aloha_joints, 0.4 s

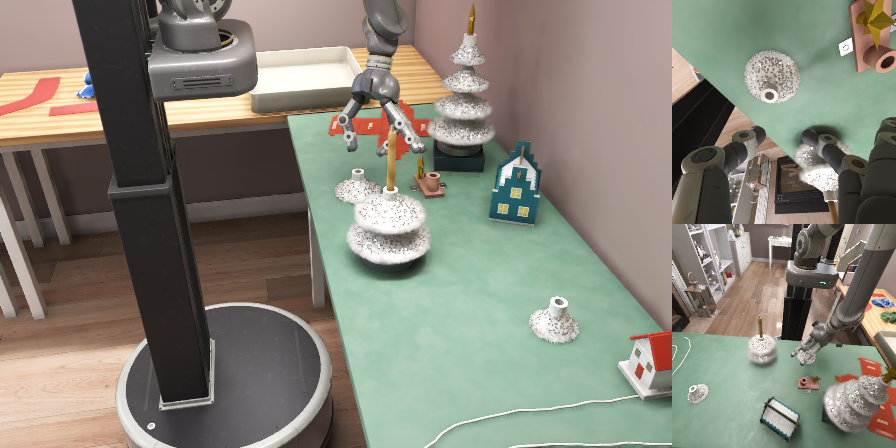R joints -29 46 -12 122 -21 37 52, 409 39 143, -20 -34 -92, 86 -51 0, 48, tips 0 -37 176, 30 123 159, 0 34 178, -30 124 157. Torso joints 898. Camera 147 -1252 793, 12 83 -55, 99 -15 -2
[-0.512, 0.796, -0.211, 2.134, -0.375, 0.641, 0.909, 0.31, 0.000, -0.037, 0.176, 0.030, 0.123, 0.159, 0.000, 0.034, 0.178, -0.030, 0.124, 0.157, 0.898]

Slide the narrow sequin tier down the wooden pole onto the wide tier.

[-0.552, 0.837, -0.172, 2.135, -0.319, 0.537, 0.980, 0.31, 0.000, -0.037, 0.176, 0.030, 0.125, 0.156, 0.000, 0.035, 0.178, -0.030, 0.124, 0.158, 0.898]
